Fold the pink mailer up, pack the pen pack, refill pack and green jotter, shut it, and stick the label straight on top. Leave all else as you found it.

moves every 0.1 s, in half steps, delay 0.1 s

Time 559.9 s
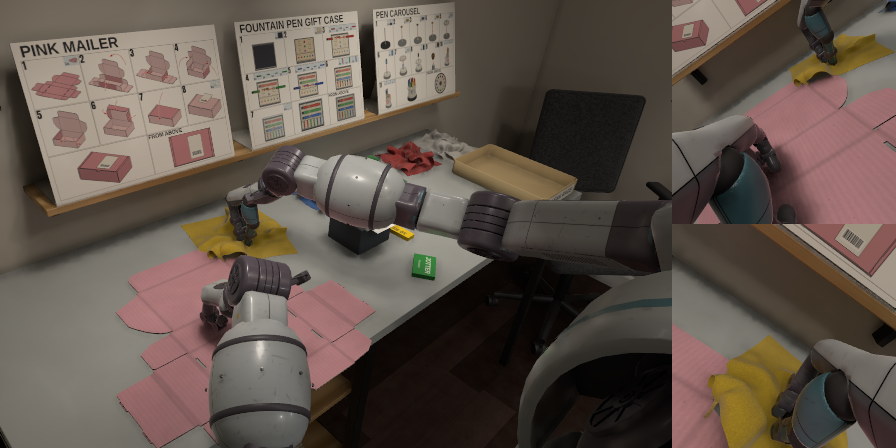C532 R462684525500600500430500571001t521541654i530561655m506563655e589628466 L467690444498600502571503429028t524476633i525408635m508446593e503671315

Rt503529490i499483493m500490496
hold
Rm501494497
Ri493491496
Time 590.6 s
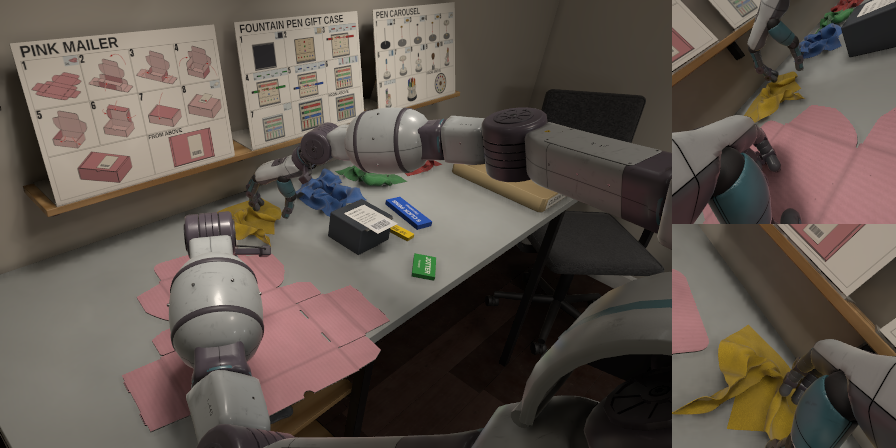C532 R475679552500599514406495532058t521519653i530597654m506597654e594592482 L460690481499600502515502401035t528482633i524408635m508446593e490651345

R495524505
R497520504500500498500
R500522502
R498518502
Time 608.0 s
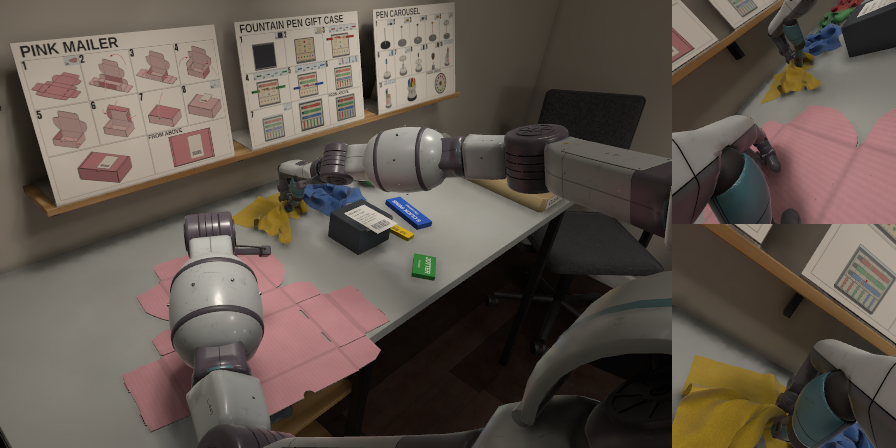C532 R484681565484597520440474576000t521543654i530561654m505562655e606599485 L460690481499600502515502401035t528482633i525408635m508446593e490651345

hold
hold
hold
L499506496
Rt503523491i499490495m501498497 L502480492
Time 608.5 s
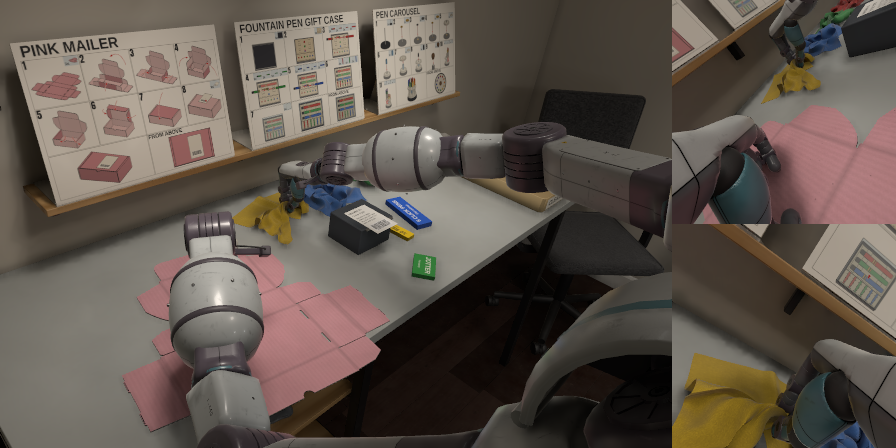C532 R485682565484597520440475576000t521543654i530561654m505562655e606599485 L460690481499600502515502401035t528482633i525408635m508446593e490651345

Rt501504497i500508500m501511499 L505450485506498501500
Rt501491499i500518501m501514500 L513432468506494501500t497493500
Rt500487500i500520500m500517500 L526450432506486501500t497491500
R503500496t500487501i500516500m500513501 L540474404506478501500t497492500
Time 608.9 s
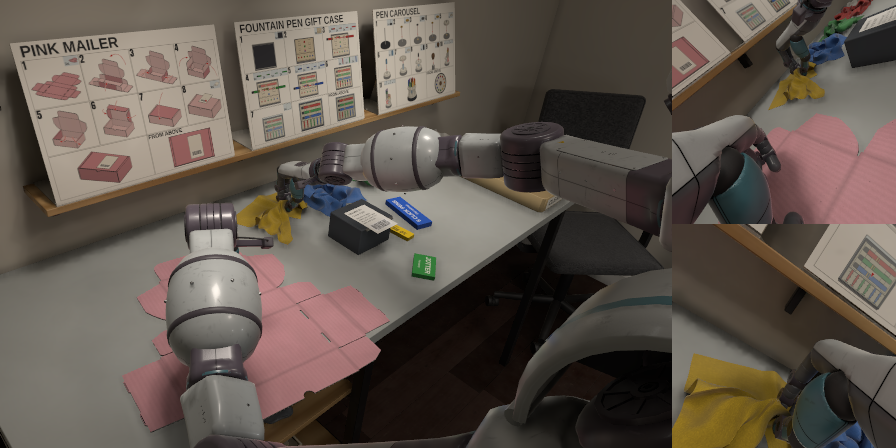C532 R484682566485597520440475576012t522541652i530573655m506574654e606599485 L462679475498600505518505402035t527482634i525408635m508446593e488654336

R505488495t500494501i500507500m500507501 L546488389508476502500t498496500
R506468491498500500500t500499501i500501500 L546490387508476502500t498498500
R510458490 L546490385506476501500
R511458486500498500500t500501500 L548490385505474503500e532538394
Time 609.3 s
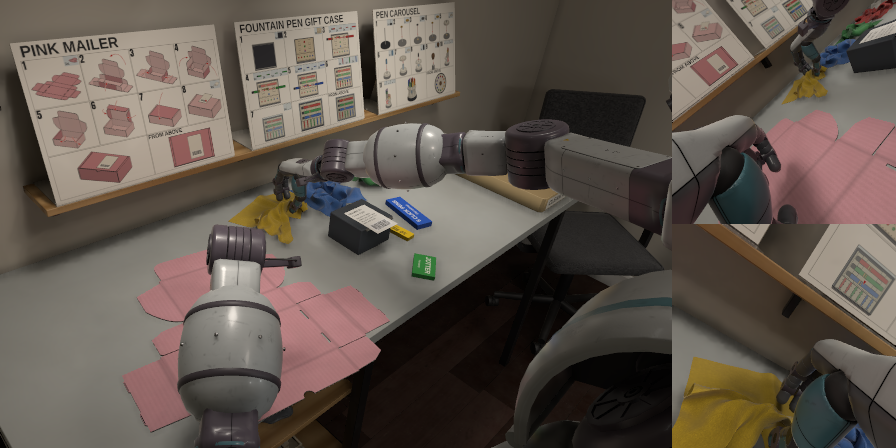C532 R485678565485597519440475576032t521532653i530584655m506584655e609597486 L470676455496599511533512406029t525476634i525408635m508446593e492664317

R509462467500488500500 L548492385505474503500
R506462450498478500500 L550494388505476503500
R505468438498470500500e548468514 L553496393505478503500
R502476429500464500500e545468511 L555500401507480504500
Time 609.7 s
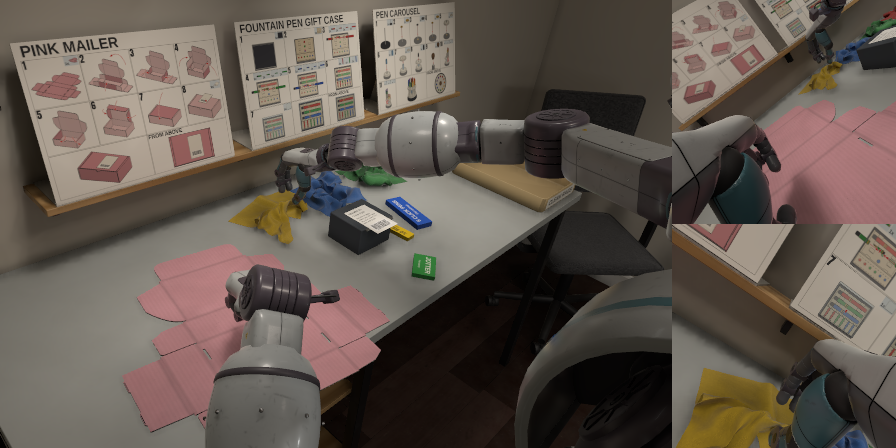C532 R487668556482597518432475569030t521533653i530583655m506584655e620590490 L481673428490598517551520416029t524476634i525408635m508446593e504674289

R501480429500460500500 L562512419509486506500
R501482429498460500500 L566522436511492508500
R499482426498462502500 L569530451510496510500
R499482424498462500500 L567530461510500510500e562510429
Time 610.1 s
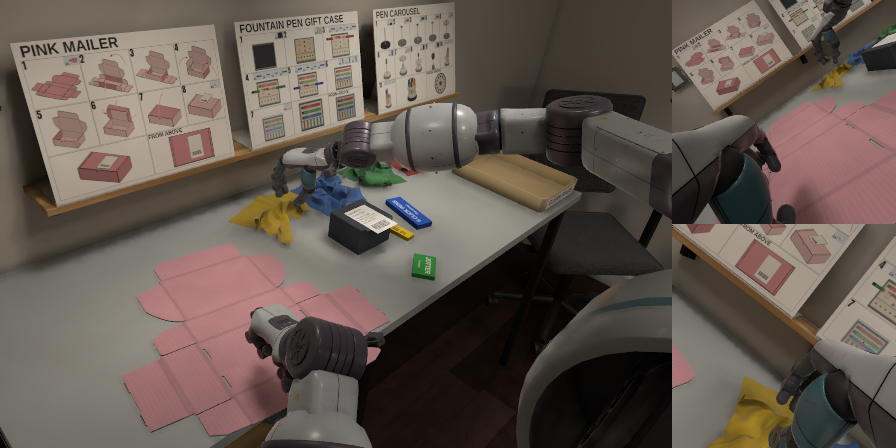C532 R487662541478597514415474547030t521533653i530583655m506584655e628584492 L494675411483596524557530424029t524476634i525408635m508446593e519678270

R499486418496460497500 L544520476
R496488411497458495500 L514508491
R495498397499456494500
R494510380500454490500e498498500
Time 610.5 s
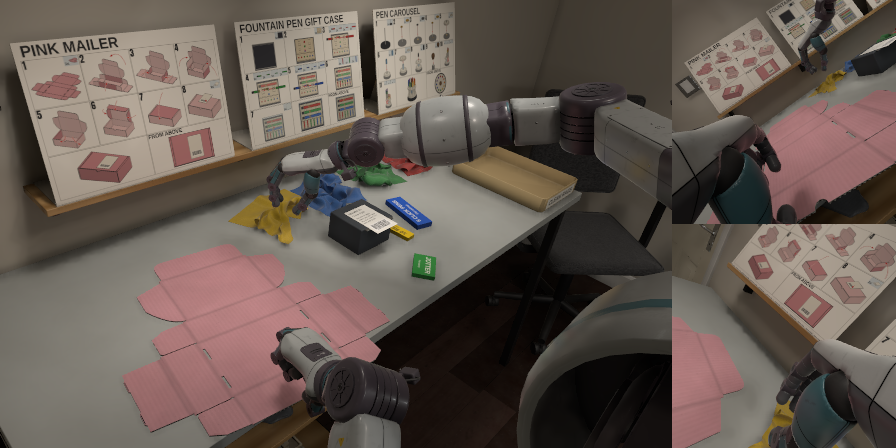C532 R486659522477597507405476519030t521533653i530583655m506584655e631579492 L502678407480594528556535425029t524476634i525408635m508446593e523678264

R496514371499454485500e486504499 L500502502500500500500
R495512368499454484500e478508497 L500500500
R495518366499454484500e470512496
R493516368501454486500e462510496
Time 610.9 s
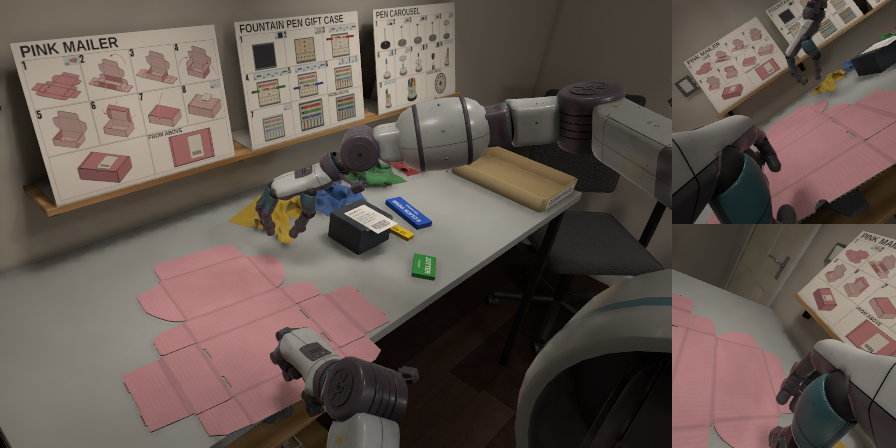C532 R486662494485599502402486486030t521533653i530583655m506584655e627580492 L502678407480594528556534425029t524476634i525408635m508446593e523678264

R495518368501454484500e454510495
R497520369501454484500e444512493
R495520376501456486500e441510490
R496532389499462485500e439516487
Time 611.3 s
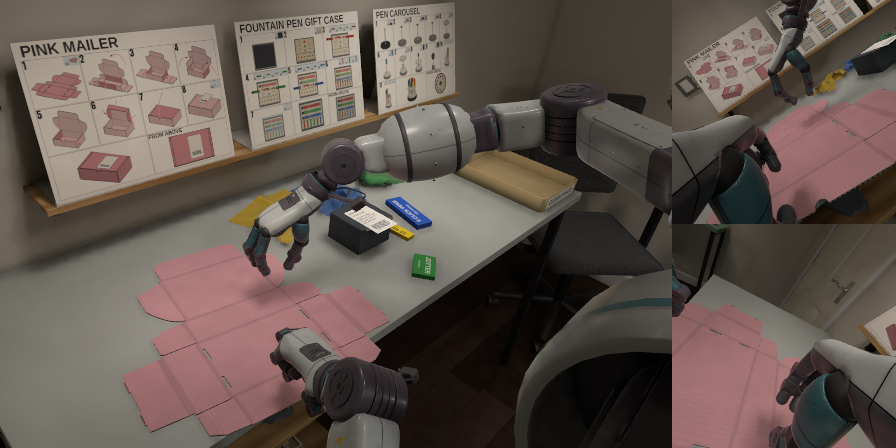C532 R486665469494600502410496457030t521533653i530583655m506584655e620581491 L502678407480594528556534425029t524476634i525408635m508446593e523678264

R497546428498476489500e454526486
R497558467499488496500e471532490
R500540492e487522495
R502518498e496512497
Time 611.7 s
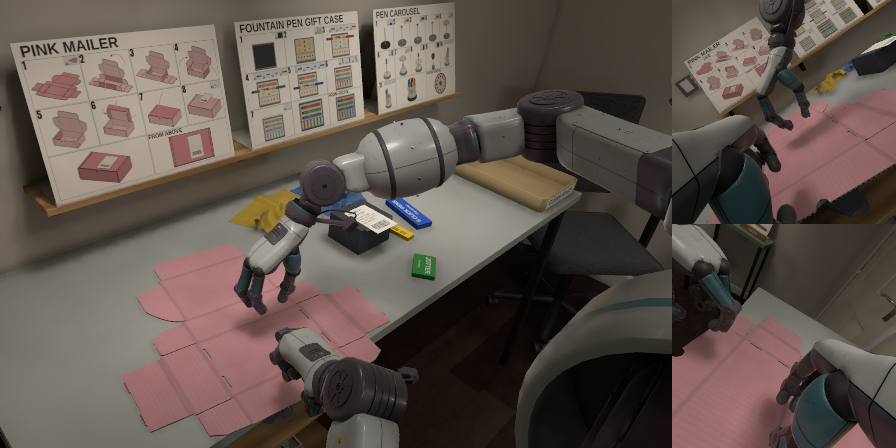C532 R485675453501600501420502440030t521533653i530583655m506584655e610586489 L502678407480594528556534425029t524476634i525408635m508446593e523679264

R500496502500500500500
R500500498
hold
hold
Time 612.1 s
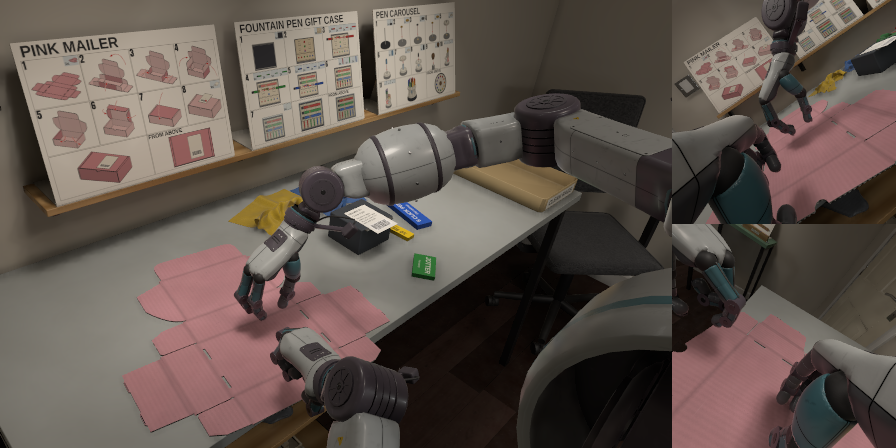C532 R485676453501600501420502440030t521533653i530583655m506584655e610586488 L502678407480594528556534425029t524476634i525408635m508446593e523678264

R500498500
R502496500
hold
hold
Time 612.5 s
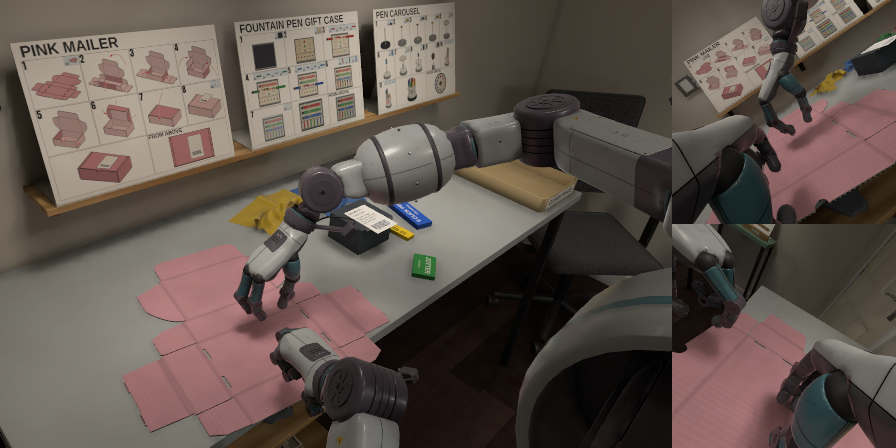C532 R485675453501600501420502440030t521533653i530583655m506584655e610586489 L502678407480594528556534425029t524476634i525408635m508446593e523678264

hold
R498522491 L498528502511498508500
R497540485 L497554504521498517500
R499542487 L500564502521498517500
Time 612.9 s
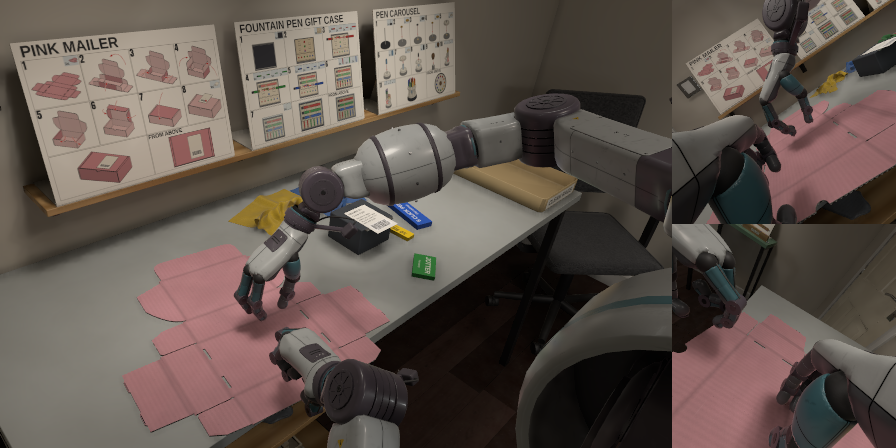C532 R485678451502600501420502440030t521533653i530583655m506584655e609589488 L501682408476592532555540427029t524476634i525408635m508446593e530678259

R499528496 L497552504520500514500e554504464
R500526500 L494536509512500509500e530504484
R500526500 L490520516
R502522502 L486508520
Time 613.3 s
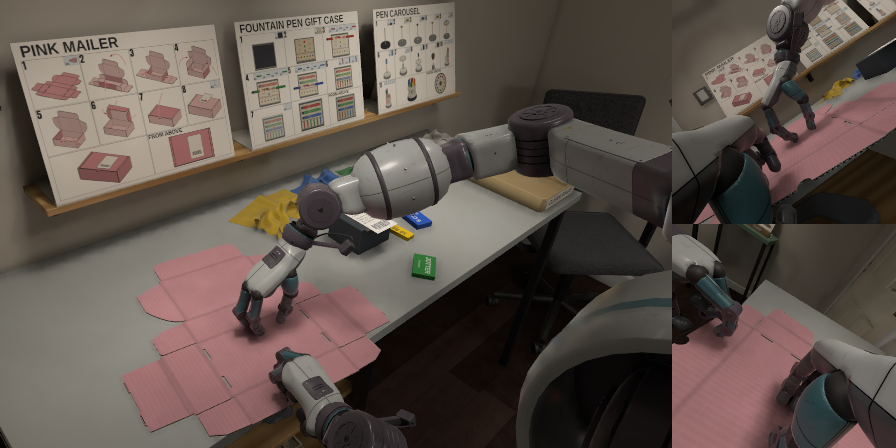C532 R485683450501600501420501440029t521533653i530582654m506583655e608592487 L500691410469585542552553432029t524476634i525408635m508446593e536679256

L484502519
Ri499502501m500501500 L487490516496500497500
Ri499503501 L491478512493500494500
L492472511488500491500
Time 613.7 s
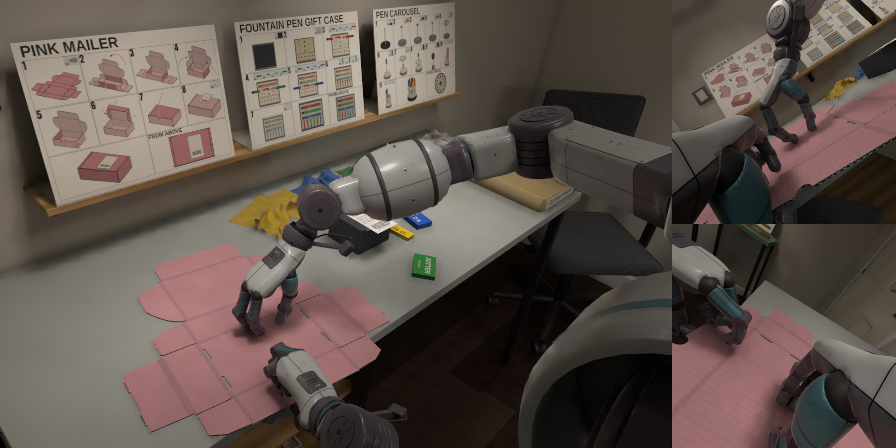C532 R485684450501600500420501440029t521533653i530581654m506583654e608592487 L497690413470586541552551432029t524476634i525408635m508446593e533680260

L489472512486500489500t500499499
Ri500504501 L492480509489500492500
hold
Ri500505501 L497496504
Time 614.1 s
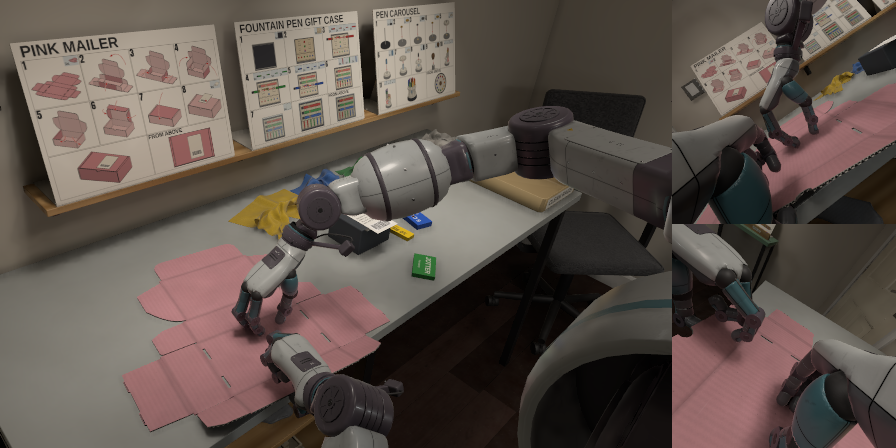C532 R485684450501600500420501440029t521533653i530581654m506583654e608592487 L497686414474590534555543428030t524477634i525408635m508446593e527680265

Rm499500500 Lt500498499
Ri500505501
Ri500505501 Lt500499500i500501500
Li500504500
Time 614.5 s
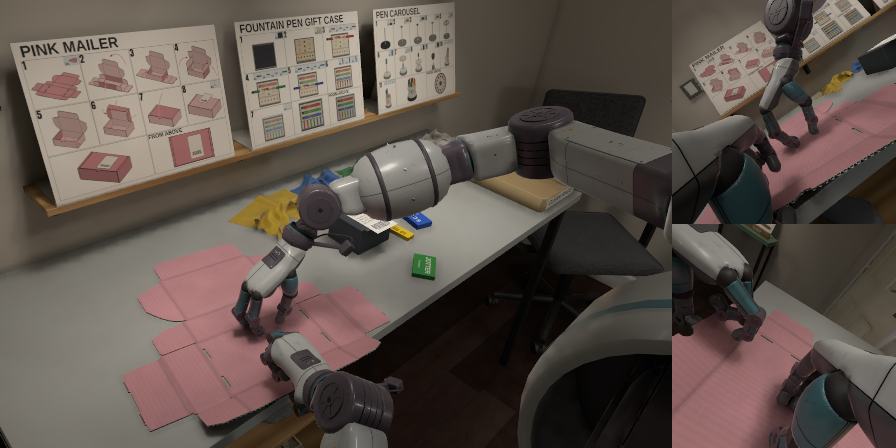C532 R485684450501600500420501440029t521533653i530582654m505583654e608592487 L497685414474590534555543428030t524477634i525408635m508446593e527680265

Rt501499499i500506501
Rt501499500i500506502 Lt500500499i501505500
Rm501500500 Lt500498499i500502499m500500499
Rt501500500i500505501 Lt501491498i501507497m500500497
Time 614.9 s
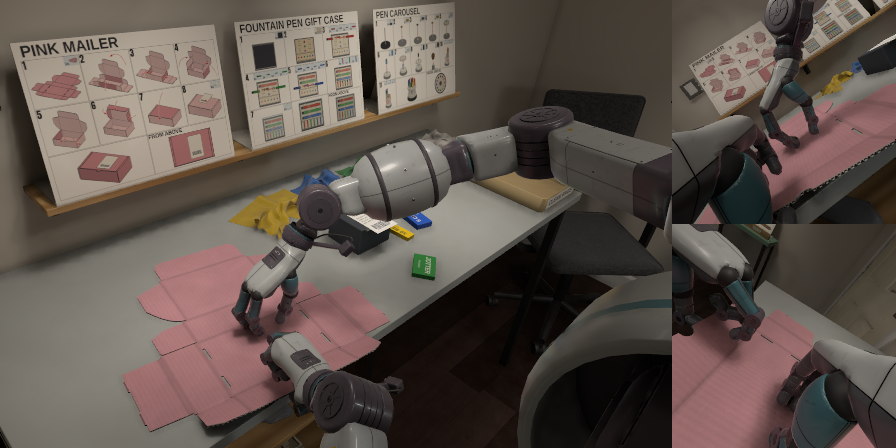C532 R485684450500600500420501440030t521533653i530582654m505583654e608592487 L497685414474590534555543428028t524477634i525413635m508446593e527680265

Rt501505499i500499500m501498500 Lt501483496i502513495m500501496
Rt501508498i500497499m500497499 Lt502478494i503516493m500500496
Lt502482495i502511496m500500496
R504520503 Lt501486496i501508499m500500496
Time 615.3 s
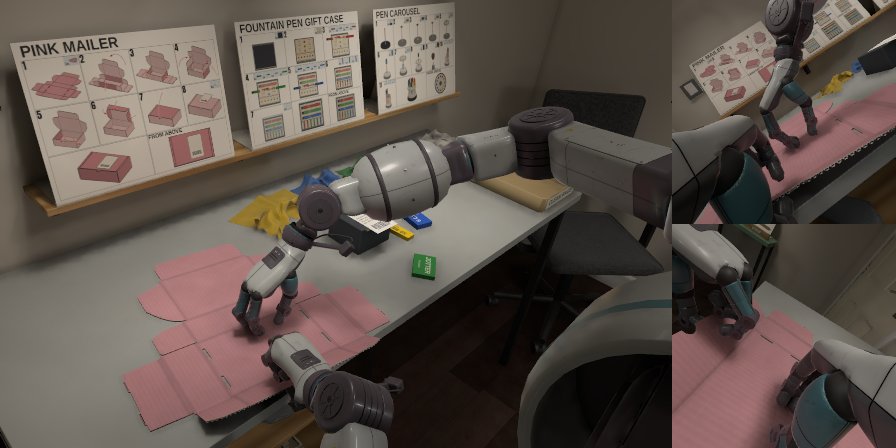C532 R484684450500600500420500440023t522538652i530580653m506581654e608592487 L497685414475590534555543428006t525463631i528428629m509446589e527680265

Rt500501500 L497500504498500498500t499507502i497487506m500501504
Rt500499501i500500501 L495504505494502489500t499512504i497485507m500501505
Rm500501501 L491508504492506480500t499512503
Rt499497501 L485500505503510476500t499506501i499496501m500499502
